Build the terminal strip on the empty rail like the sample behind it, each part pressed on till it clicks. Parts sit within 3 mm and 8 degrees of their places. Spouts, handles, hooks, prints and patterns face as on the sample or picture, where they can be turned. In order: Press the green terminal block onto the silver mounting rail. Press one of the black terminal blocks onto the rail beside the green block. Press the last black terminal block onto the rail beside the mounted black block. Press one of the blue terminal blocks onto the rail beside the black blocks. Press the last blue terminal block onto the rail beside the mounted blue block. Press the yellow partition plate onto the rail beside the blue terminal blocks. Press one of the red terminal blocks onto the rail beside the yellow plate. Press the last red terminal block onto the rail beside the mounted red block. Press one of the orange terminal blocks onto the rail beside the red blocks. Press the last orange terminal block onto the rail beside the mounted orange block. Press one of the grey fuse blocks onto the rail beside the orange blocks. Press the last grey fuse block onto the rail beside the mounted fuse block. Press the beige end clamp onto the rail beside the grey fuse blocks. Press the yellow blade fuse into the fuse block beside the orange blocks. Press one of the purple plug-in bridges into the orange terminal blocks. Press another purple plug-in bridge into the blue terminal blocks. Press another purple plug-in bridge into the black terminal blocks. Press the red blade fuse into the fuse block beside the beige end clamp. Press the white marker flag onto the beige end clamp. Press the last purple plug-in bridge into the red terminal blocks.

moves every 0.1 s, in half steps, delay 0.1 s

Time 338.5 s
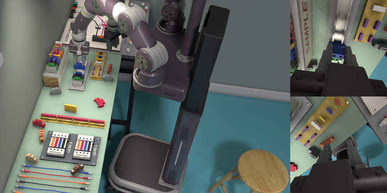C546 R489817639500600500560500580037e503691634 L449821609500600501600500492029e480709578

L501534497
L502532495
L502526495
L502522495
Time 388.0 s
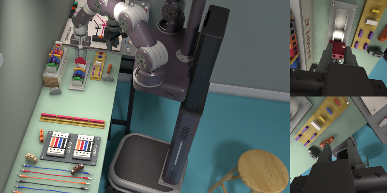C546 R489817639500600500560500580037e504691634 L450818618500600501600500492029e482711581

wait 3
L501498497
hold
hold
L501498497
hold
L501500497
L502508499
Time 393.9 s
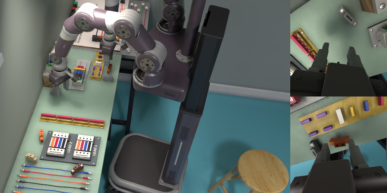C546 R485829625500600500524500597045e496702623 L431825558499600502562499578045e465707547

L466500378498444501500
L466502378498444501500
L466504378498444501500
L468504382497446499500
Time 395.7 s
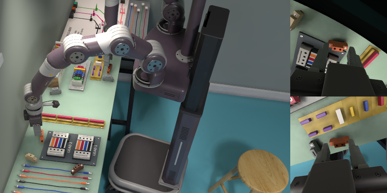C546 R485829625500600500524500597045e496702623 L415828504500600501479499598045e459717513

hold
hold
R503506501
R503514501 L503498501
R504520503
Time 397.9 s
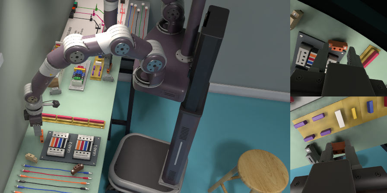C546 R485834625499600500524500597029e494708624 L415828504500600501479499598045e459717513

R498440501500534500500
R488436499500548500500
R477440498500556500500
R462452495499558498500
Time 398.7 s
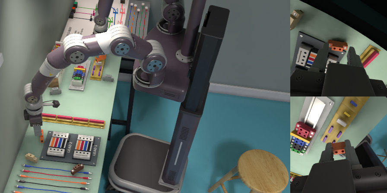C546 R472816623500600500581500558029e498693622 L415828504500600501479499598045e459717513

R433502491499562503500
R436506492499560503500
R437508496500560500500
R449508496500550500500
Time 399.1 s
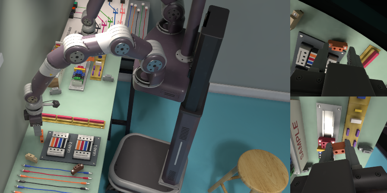C546 R457817622500600500599500517029e492698620 L415828504500600501479499598045e459717513

R462508496499538503500
R479504497499522503500
hold
hold
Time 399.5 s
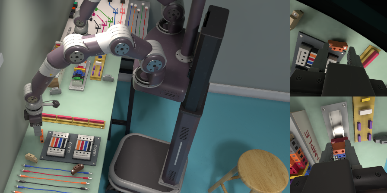C546 R450819621500600500600500493029e489703620 L415828504500600501479499598045e459717513

hold
R503500501500500500500
R501502502
R501508502
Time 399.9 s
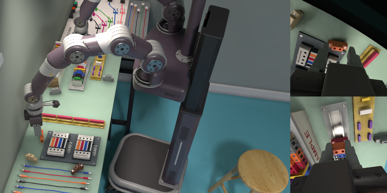C546 R450819621500600500600500493029e489703620 L415828504500600501479499598045e459717513

R503518501
R503528501
R503534501
R502534499
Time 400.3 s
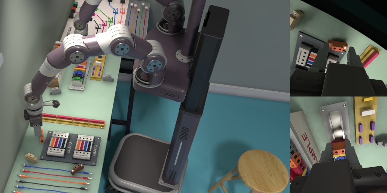C546 R450824621500600500600500493029e487706620 L415828504500600501479499598045e459717513

R501532497
R501526497
R502520499
R504516500
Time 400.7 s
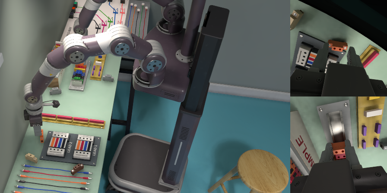C546 R449831620500600500600500493029e485712619 L415828504500600501479499598045e459717513

R503514501 L503500501
R503514501 L503508501
R501512502 L503516501
R503518501 L503522501
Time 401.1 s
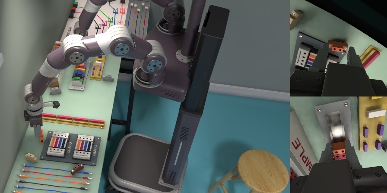C546 R450833620500600500600500493029e485715619 L415830504500600501479499598045e459718513

R503524501 L501524502
R501528502 L498522501
L498516501
R501518502501500502500 L501510502
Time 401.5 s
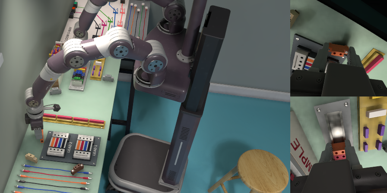C546 R450834620500600499600500492029e484717620 L416835503500600501479499598045e458723512

R503510501 L499504503498502501460
R503498501 L499500503498502501460
R503492501 L499498503500500500471
L503498501
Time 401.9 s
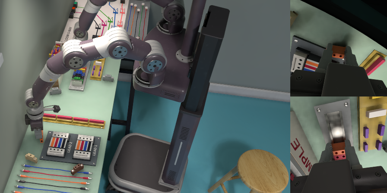C546 R450834620500600500600500492029e485716619 L415836504500600500480500598029e458724512

R503490501
hold
hold
hold
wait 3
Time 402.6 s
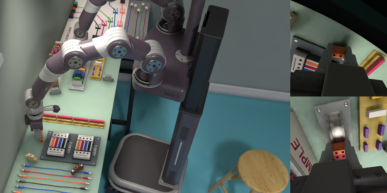C546 R450834620500600500600500492029e485715619 L415836504500600500479500598029e458724512

L505498502
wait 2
L504498500
hold
R503498501
hold
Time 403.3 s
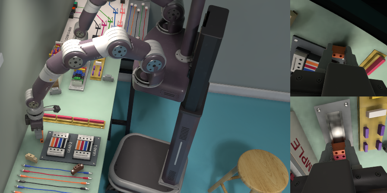C546 R450834620500600500600500492029e485715619 L415836504500600500479500598029e458723512

hold
hold
hold
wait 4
R503498501500500500510 L501478502
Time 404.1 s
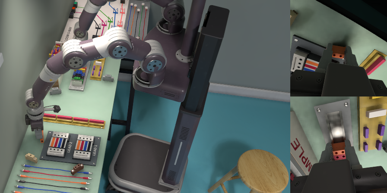C546 R450834620500600500600500492029e485716619 L416836503500600500479500598029e458724512

R503498501500500500508 L502458504500502500500
L504436509500512500500
L508422521500524500500
L517422552500538500500
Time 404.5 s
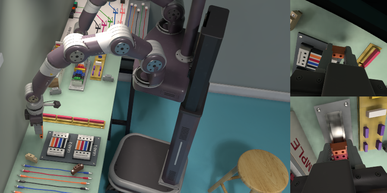C546 R450834620500600500600500492037e485716619 L416827505499600500485500599029e459717513

R501496502 L528434587500546500500
R501480502 L533460611499550498500
R502460504 L537482622501552497500
R506442504500494500500 L538494624502552499500
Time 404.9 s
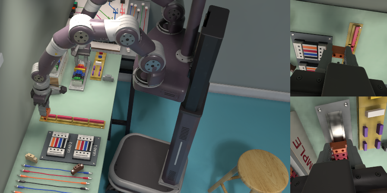C546 R450831620500600500600500492037e485715619 L421816523499600500518501598029e463703523

R513432507500486500500 L538498624502552499500
R535430521500480500500 L539498626502552499500
R564436538500474500500 L539498626502552499500
R585458549500472500500 L539498626502552499500
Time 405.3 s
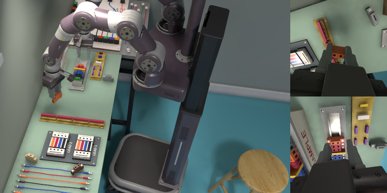C546 R454818623499600500600501504037e490702621 L429815549500600500553500585029e466700539

R596482557499470498500 L539498626502552499500
R599498560501470497500 L537498627503552501500
R598504558502472499500 L536500625503552501500
R594508554502474499500 L536500625502552499500
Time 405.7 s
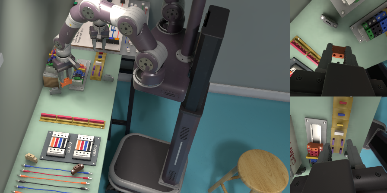C546 R474814635499600500597501525037e499692628 L436815576500600500581500559029e471700556

R584510547501476497500 L536500625502552499500
R563512536501482497500 L536500625502552499500
R543510523500488500500 L535504623503552501500
R521506512500492500500 L534508617503550501500
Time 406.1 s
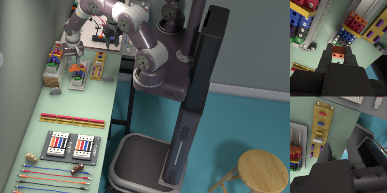C546 R489816644499600500592501539037e504690637 L444816602500600500597500525029e477704571

L531510607502544499500
R504500498 L525510581502534499500
L516508555503524501500
L509504527503514501500
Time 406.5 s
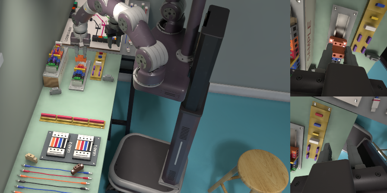C546 R491817645499600499591501542037e505691639 L450818622500600500600500496029e482712583

hold
L503498501500500500500
L502498499
hold
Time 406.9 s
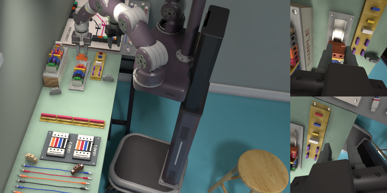C546 R491817645500600500591501542037e505691639 L451818625500600501600500492029e483714585

hold
hold
L500498496
R502496495 L497498495
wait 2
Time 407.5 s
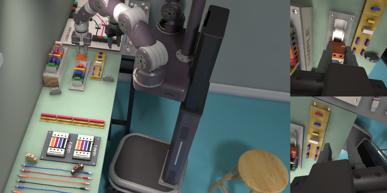C546 R491817645500600500591501542037e505691639 L450818624500600500600500492029e483714585

hold
L503506496
L503516496
L501526497
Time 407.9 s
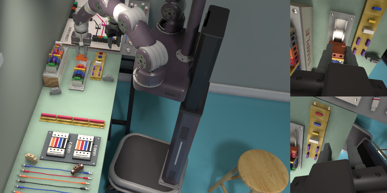C546 R491817644499600500591501542037e505691639 L450820624500600500600500493029e483714585

L501532497
L500534496
L502534495
L502530495
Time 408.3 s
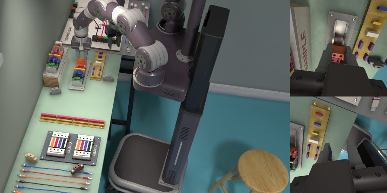C546 R491817644500600500591501542037e505691639 L450827624501600500600499492029e482720585

L502522495
L502518495
L501514497
L501512497
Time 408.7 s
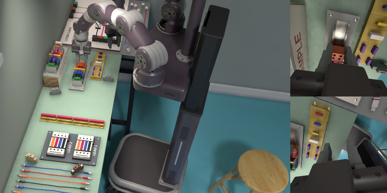C546 R491817644500600500591501542037e505691639 L450832623500600500600500493029e481724586

L502512499
L502516499
L501522497
L502528499
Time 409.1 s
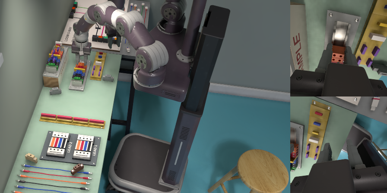C546 R491816644499600500591501542037e505691639 L450833623500600500600500493030e481726586

R498500501 L502528499
L502522499
L502514499
L504504498
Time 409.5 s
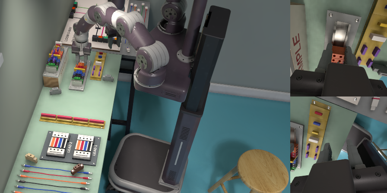C546 R491817644499600500591501542037e505691639 L450833623500600500600500493030e481727586

L504494498
L504492498
hold
hold
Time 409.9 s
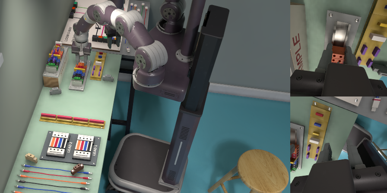C546 R490817645500600499591501542037e505691639 L450833623500600500600500493029e481726586

hold
L503496496
hold
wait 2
L501498497
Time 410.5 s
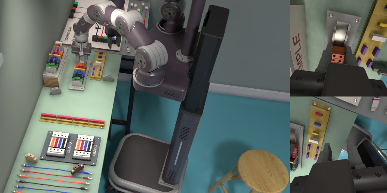C546 R491817645500600500591501542037e505691639 L450833623500600500600500493029e481726586

hold
hold
hold
L501498497500500500510
L501498497500500500508
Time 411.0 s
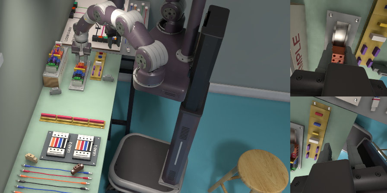C546 R491817644500600500591501542037e505691639 L450833623500600500600500493029e481726586

hold
L504486498
L504466498
L500442496500498500500
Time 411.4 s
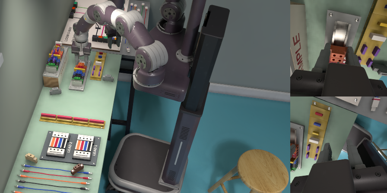C546 R491817644500600500591501542037e505691639 L450832623500600500600500493037e481725586

L498426487500494500500
L494424461500488500500
L485432425500484500508
L478454397500482500500
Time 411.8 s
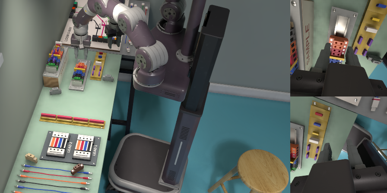C546 R491817645500600499591501542037e505691639 L449819620500600501600500497037e482712582

L470478383499482498500
L461494381499482498500
L447500386497482499500
L435504392498482501500
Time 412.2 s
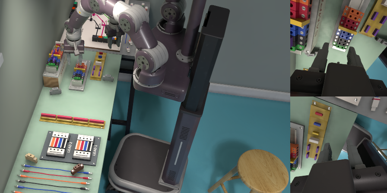C546 R491817644500600500591501542037e505691639 L443813598500600502599500510045e477702569

L427510398498480501500
L432530413498482501500
L447558435498484501500
L468566458498486501500
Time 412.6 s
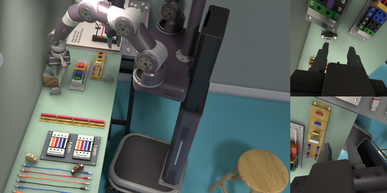C546 R491817644499600500591501542037e505691639 L428816577500600501597500523045e468705557

L486556480498490501500
L496536493499494503500
hold
hold
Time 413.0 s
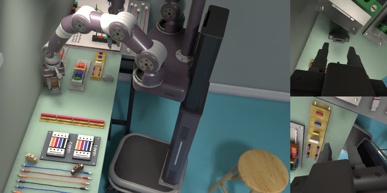C546 R491817644500600500591501542037e505691639 L423828572500600500595500530045e463715555

L502498499
hold
hold
hold
L500498500
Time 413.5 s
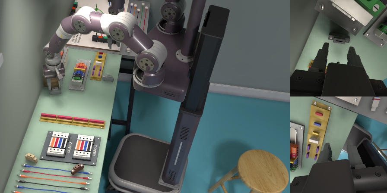C546 R491817644500600500591501542037e505691639 L423828572499600500595500531045e463716555

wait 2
L503500501
L503506501
L502514499
L500522500
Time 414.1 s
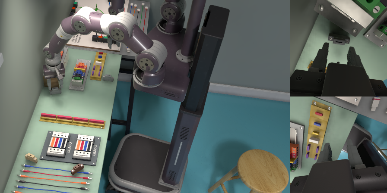C546 R491817644500600500591501542037e505691639 L423829572499600500595500531045e463716555

L502526499
L502522499
L502518499
L500510500
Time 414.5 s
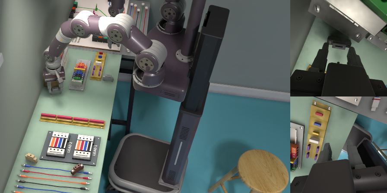C546 R491817644500600500591501542037e505691639 L423834572500600500595500531045e462721556

L502504499
L502500499
hold
hold
L500498500502500499460
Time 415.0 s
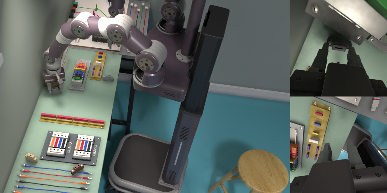C546 R491817644500600500591501542037e505691639 L423836572499600500595500531045e462722556

L500498500502500499460
L502498499500500500461
hold
hold
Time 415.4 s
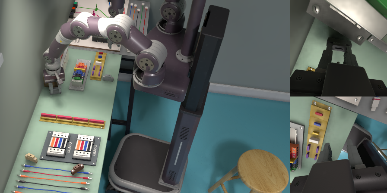C546 R491817644500600500591501542037e505691639 L423836572500600501595500531029e462723556

hold
L502486499
L502470499500498500500
L502456499500488500500
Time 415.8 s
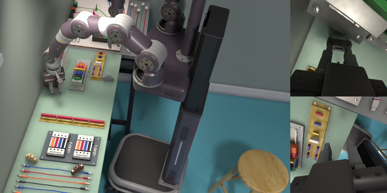C546 R491817644500600500591501542037e505691639 L423834572500600501595500531029e462722556

L503448501500474500500
L505444506500456500500
L512446510500444500500
L520454517499440498500
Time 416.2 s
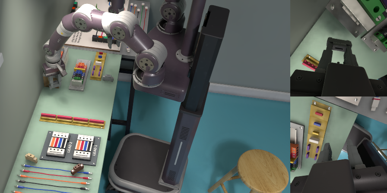C546 R491817644500600500591501542037e505691639 L424823573499600501585500553029e464713555

L526462525499438498500
L530470534500438500500
L534480537500438500500
L538488539500438500500
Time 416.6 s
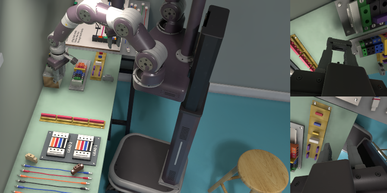C546 R491817644500600500591501542037e505691639 L429816579499600500553500585029e468705558

L538494539502438499500
L537498542502438499500
L535498543500438500500
L534498546500440500500
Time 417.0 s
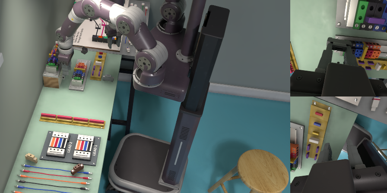C546 R491817644500600500591501542037e505691639 L437815588500600500510500599029e473703564

L532498546502438499500
L527498549502438499500
L523498551500438500500
L520498553500438500500
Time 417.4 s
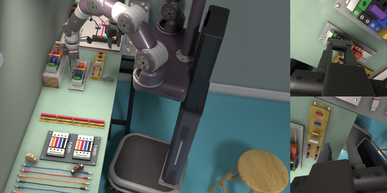C546 R491817644500600500591501542037e505691639 L443815598500600500465500594029e476704570

L515498553503438501500
L512500555503438501500
L510500555501438502500
L510502555500438500500
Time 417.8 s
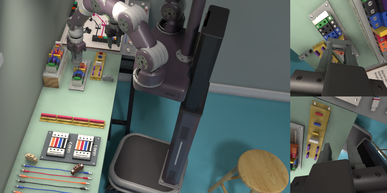C546 R491817644500600500591501542037e505691639 L446816610500600500427500569029e479706576

L512504555503438501500
L515506553503440501500
L516508550503442501500
L515508539500450500500
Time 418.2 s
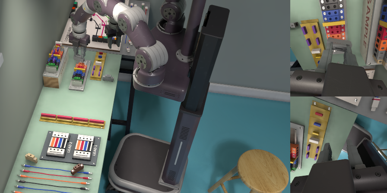C546 R491817644500600500591501542037e505691639 L448817622500600500405500530029e482712582

L513506530500462500500
L507502514503478501500
L504500503
L503498496500500500500
